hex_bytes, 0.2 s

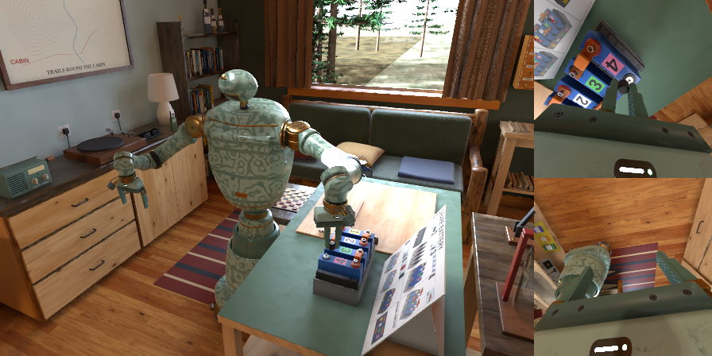R -608 750 1412, 2 100 9, -93 -1 36, 110. L 184 629 900, -1 100 0, -100 -1 -7, 19. Base. Camera 802, -1 41 91, 100 2 0

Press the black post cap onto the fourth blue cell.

7F081A8028088097FF0007E38137E580780A801FFF8647E27F9
